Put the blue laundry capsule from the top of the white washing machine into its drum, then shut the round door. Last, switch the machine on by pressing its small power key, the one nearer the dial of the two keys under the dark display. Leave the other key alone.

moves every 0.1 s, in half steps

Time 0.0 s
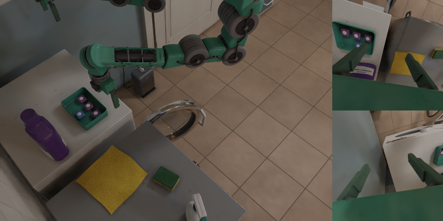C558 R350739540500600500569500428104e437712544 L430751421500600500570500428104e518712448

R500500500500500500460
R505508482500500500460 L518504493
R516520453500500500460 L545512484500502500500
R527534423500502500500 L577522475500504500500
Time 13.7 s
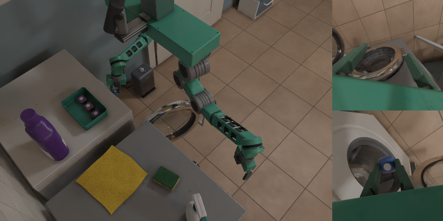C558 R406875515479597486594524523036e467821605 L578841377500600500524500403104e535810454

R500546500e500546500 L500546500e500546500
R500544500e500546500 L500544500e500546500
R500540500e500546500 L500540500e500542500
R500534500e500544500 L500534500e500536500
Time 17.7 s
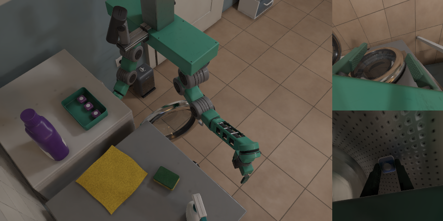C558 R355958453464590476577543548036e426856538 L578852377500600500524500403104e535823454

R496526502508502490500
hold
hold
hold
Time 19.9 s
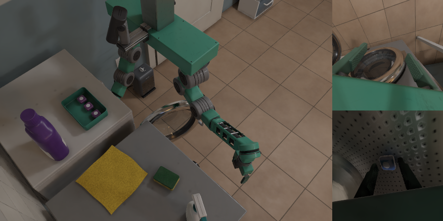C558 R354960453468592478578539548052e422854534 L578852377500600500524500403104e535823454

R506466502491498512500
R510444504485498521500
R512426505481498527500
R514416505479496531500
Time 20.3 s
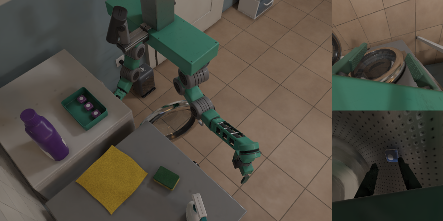C558 R356948454455584469571555545052e431858545 L578852377500600500524500403104e535823454

R518410507477496533500
R527414517477496533500
R539420532477496531500
R554428550477496529500
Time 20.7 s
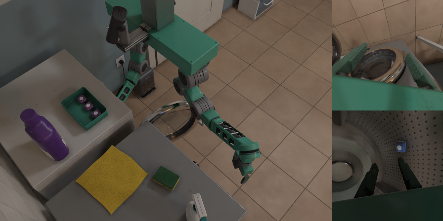C558 R361933457442569458558572538052e442860562 L578852377500600500524500403104e535823454

R565438561479496527500
R571444567481496525500
R571446569483496525500
R569450573487496517500
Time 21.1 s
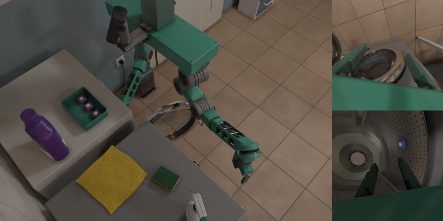C558 R376920471432551447542586529052e451856584 L578852377500600500524500403104e535823454

R569456579494498502500
R568460581500498492500
R568460581503498488500
R561466573503500488500
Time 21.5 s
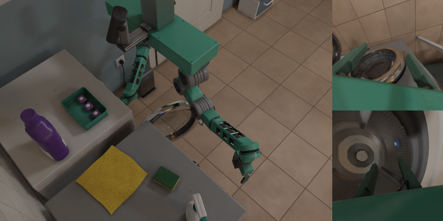C558 R388913485435554446545584529052e453846604 L578852377500600501524501403104e535823454

R549474560504500490500
R530484539
R515492517502500498500
R504498504
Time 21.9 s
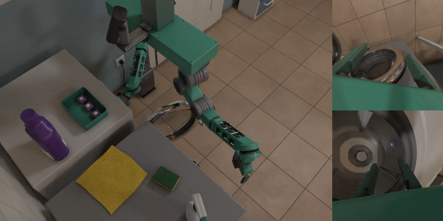C558 R395909494437558448549581530052e451839614 L578852378500600500524500403104e535823454

hold
hold
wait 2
R502502502
R502502502
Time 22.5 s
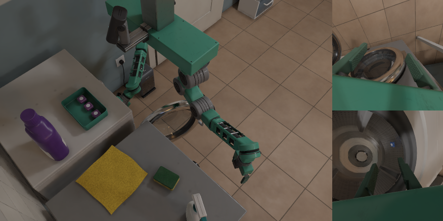C558 R395909494437558448549581530052e451839614 L578852377500600500524500403104e535823454

hold
hold
B499501500
B493500500
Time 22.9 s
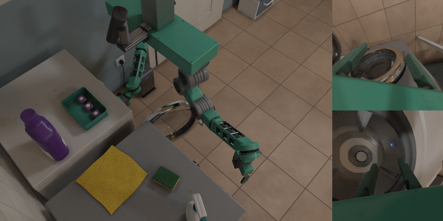C558 R395910494437558448549581530052e451839614 L578852377500600500524500403104e535823454

R502500500 B482499500
B469498500
B457498500
B447497500
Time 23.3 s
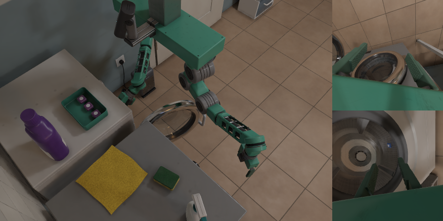C558 R405910504437558448549581530052e459839622 L587852388500600500524500403104e543823462

B440497500
B436497500
B436497500
B438497500
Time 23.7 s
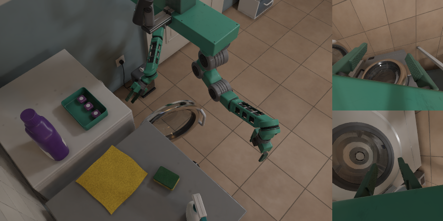C558 R424910525437558448550581531052e477839642 L607852408500600500524500403104e561823482

B442497500
B449497500
B460498500
B471498500
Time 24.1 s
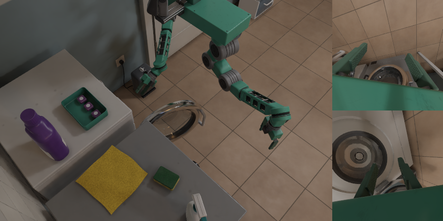C558 R439910540437558448550581531052e492839658 L621852424500600501524501403104e576823498

B484499500
hold
hold
hold
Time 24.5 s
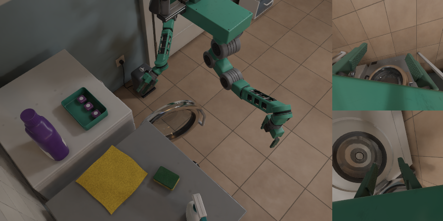C558 R439910541437557448549582530052e495839661 L622852424500600500524500403104e579823501

hold
hold
hold
hold
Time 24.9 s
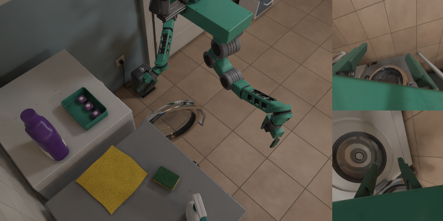C558 R439910541437558448550581530052e494839661 L622852425500600500524500403104e579823501

hold
R490486498498500502460 L466508493496502504460
R482470499498502504460 L431518489490506508460
R470454499496504508460 L397528484486510511460
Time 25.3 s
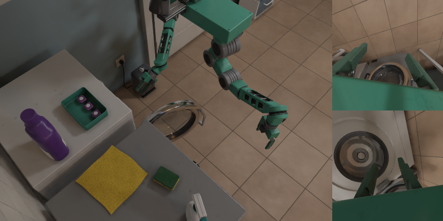C558 R437906541436556448548583529050e496838661 L614854423497600496522497403104e577826503

R464444500494504510500 L381532483485510513500e470542535
R460438498494504510460e520494501 L373530481485510515500e471544533
R460436496494504510462e516496495 L375528485487510515460e475548531
R460436496494504510500e516496493 L378524491487510513460e477550533
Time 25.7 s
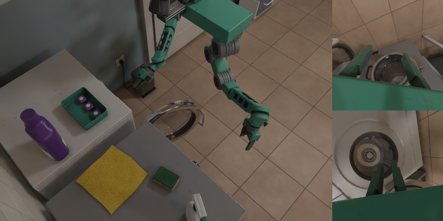C558 R430894540430549448543587525016e501837660 L590860420488598487516489402075e571835509

R458436496492502510500 L374522499487510513460
R458434498492502510500 L372516512491510514460
R458434500492504510500 L373510522495512514460
R462436498494504510500 L377504531499512512460
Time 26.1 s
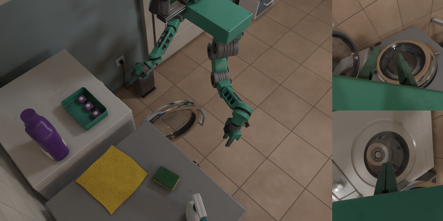C558 R422881540426542447537591520000e508837657 L565863423479596482510484402039e568843517

R462436496495504512500 L380500539502514510460
R460434496495504512500 L382496547504514510466
R460434498493504512500 L382496551504512510500
R460434498492504510500 L384494551504510508500
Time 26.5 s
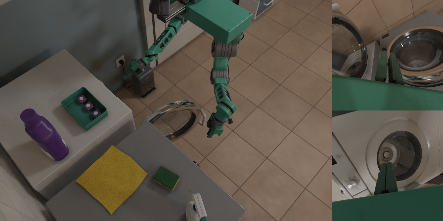C558 R415870539422535448531594516000e512838653 L545862430473595486503486401007e567845524

R462436498494504510500 L384494553504512508500e505502520
R460434496494504510500 L384494551504512508500
R460434498494504510500 L384494553504512510500
R460436498492504510500 L386494555504512510500
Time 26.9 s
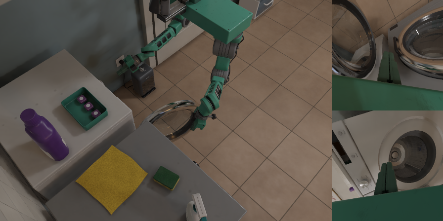C558 R407858539419527449525596511000e515839648 L522861441467594491497489401000e568846526

R462434498493504512500 L393492561504512508500
R462434498495504512500 L407496572502508506500
R462436498494504510500 L423496581
R462434498494504510500 L440500593
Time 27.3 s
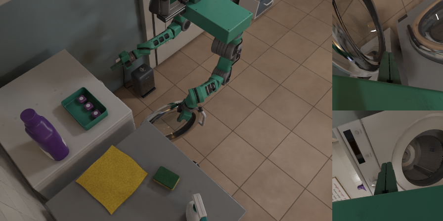C558 R399843538415518450517598506000e514842642 L502860457463593493492490401000e571848528

R462436500494504510500 L448498598
R464440500494502510500 L452500602500502504500
R468448497494502508500 L450500602e549498518
R474458499496502506500 L443500611500504506500
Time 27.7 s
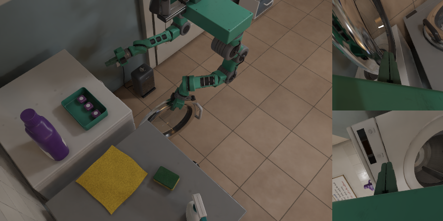C558 R392832538413511451511599502000e512844635 L493860476462592493491489401000e579849533

R480468503498502506500 L439500607498502506500
R488484503e491528488 L432500599498502508500e522502491
L428498589498502508500
L419500580496502506500
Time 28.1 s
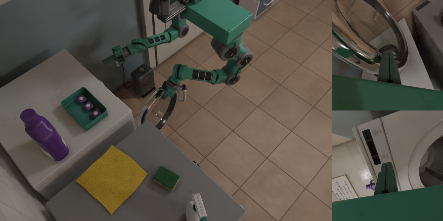C558 R390829538413509452509600502000e511848632 L481861493459591492491487401000e584849530

L409496574496502508500
L401500566496500508500
L394498557494498510500
L390498547492498510500
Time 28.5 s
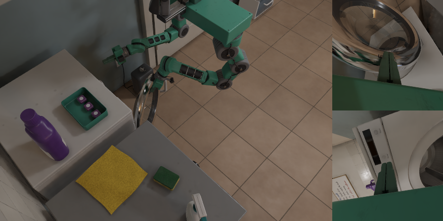C558 R390829538413509452509600502000e511848632 L460860508453588488492482402000e573852523

L388498539493498512500
L383498525491496512500
R500500500 L381498515489494515500
L384498503487494513500
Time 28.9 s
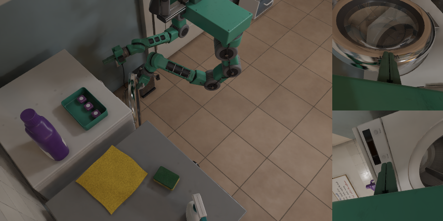C558 R390829538413509452509600502000e511848632 L441860513448584482496476403000e557852523

L390498497487494513500
L397496486489494513500
L407496480488494511500
L421498475490494508500
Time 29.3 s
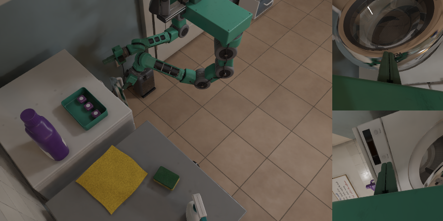C558 R390829538413509452509600502000e511848632 L419860511443577472502468405000e542850524

L433500473490496506500
L445500472492496506500
L451500472492496504500
L457498472492496504500
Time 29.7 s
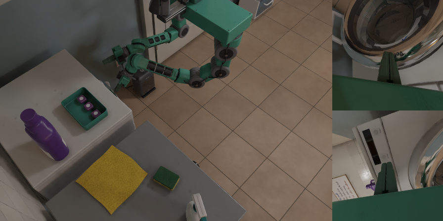C558 R390829538413509452509600502000e511848632 L408860507441574467506463407000e534848524

L461498474494498504500
L469498479496498504500
L473500481496498502500
L477500483496498502500
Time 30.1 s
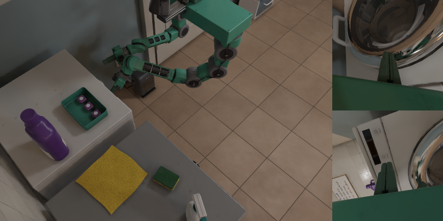C558 R390829538413509452509600502000e511848632 L401860503440572464508460409000e529846524

L485500485
L516496491
L548496494498500500500
L580494499
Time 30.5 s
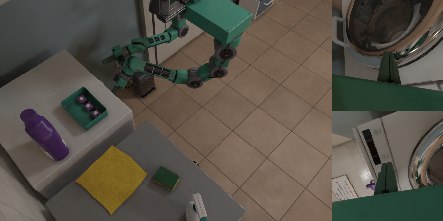C558 R390829538413509452509600502000e511848632 L406859501440571463509460409000e531847523

L600496502
L608496503
L606494503
L602492502
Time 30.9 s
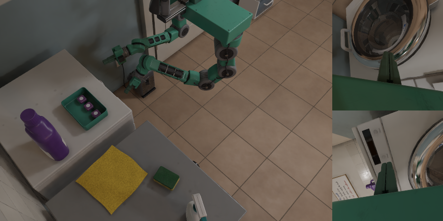C558 R390829538413509451509600502000e511848632 L424858502440571463509460409000e548852523

L600494502
L584494502
L564496503
L532498501
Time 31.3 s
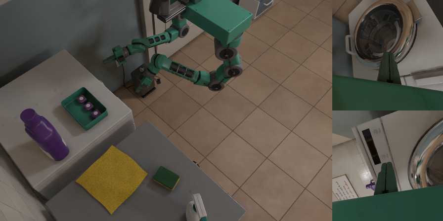C558 R390829538413509452509600502000e511848632 L442856502440571463509460409000e563854523

L512500499
hold
hold
hold
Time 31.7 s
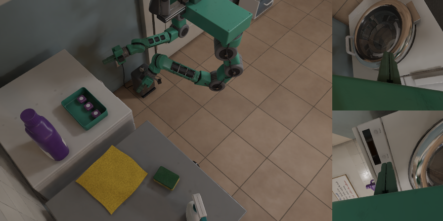C558 R390829538413509452509600502000e511848632 L442856502440571463509459409000e565854523

R475496479498500500500
R444490458
R417484438
R411484432
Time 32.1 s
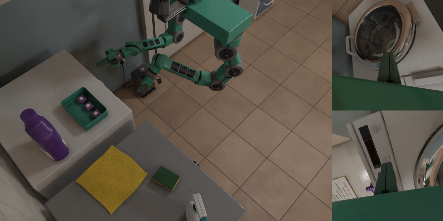C558 R379827529413508452509600501000e502852623 L442856502440571462509459409000e564854523

R423486441
R442490456
R463496470
R473498475
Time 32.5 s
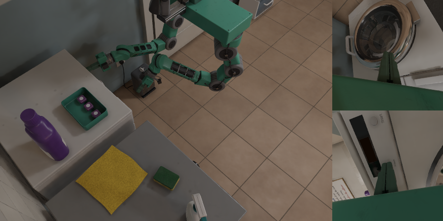C558 R369825522413508452509600501000e489855611 L442856502440571463509459409000e564854523

R479500479
R481500481
R487500487
R498500496
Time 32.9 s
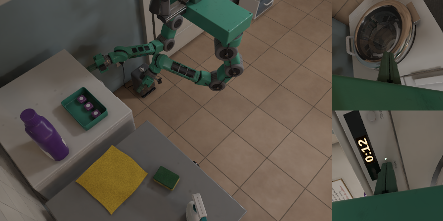C558 R366825519413508452509600501000e486855608 L442857502440571463509459409000e564854523

R513500511
R533500527
R548500540 L500500500
R550502542
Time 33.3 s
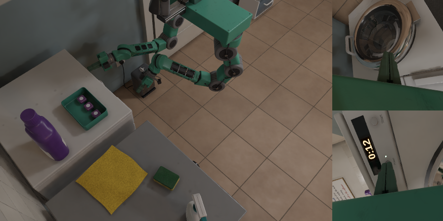C558 R372825524413508452509600501000e491855613 L442857502440571463509459409000e564854523

R531500529
R511498512
hold
R498500498
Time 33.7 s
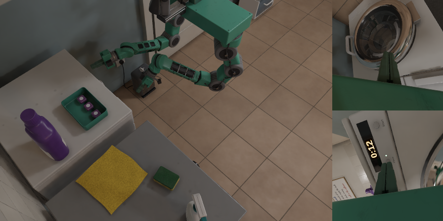C558 R374825526413508452509600501000e495854616 L442856502440571463509459409000e564854523

hold
R510504508502500498540 L512500499500500500540
R523504521502500494540 L530500497502500500540
R536506534504500492540 L550498494502500498540
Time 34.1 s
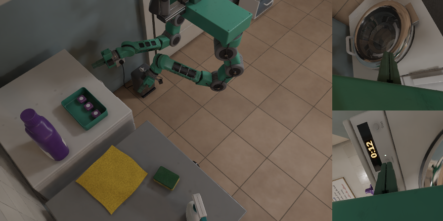C558 R377826529413511452511599502003e497854618 L445856502440571463509460409000e567854523

R546510544506500490540 L564500493504502498540
R550512548508500490540 L570500493504502498540
R550512548506502490540 L570500493504502498540
R548510548506502490540 L568498493504502498540
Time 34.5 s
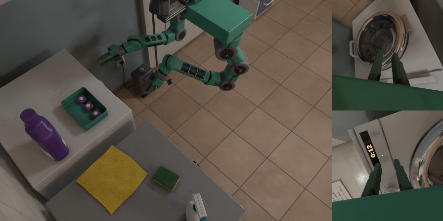C558 R387828538414519453518598506037e506850626 L459856500440573466507462408027e579854523

R548510546506500490540 L566498493504500498540
R542508542506500490540 L560498491502500498540
R536510534506500492540 L548498494502500498540
R521504523504500496540 L532500495500500498540
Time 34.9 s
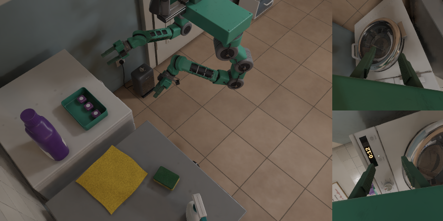C558 R395830546415526453524597509073e515844634 L470856499441574468506464407063e591851524

R508502510502500498535 L514500497500500500540
L502500500500500500537
hold
hold
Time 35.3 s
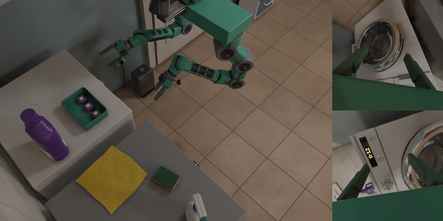C558 R395830546416526453525596510104e516843635 L471856499441574467506464407099e593851524

hold
hold
hold
hold
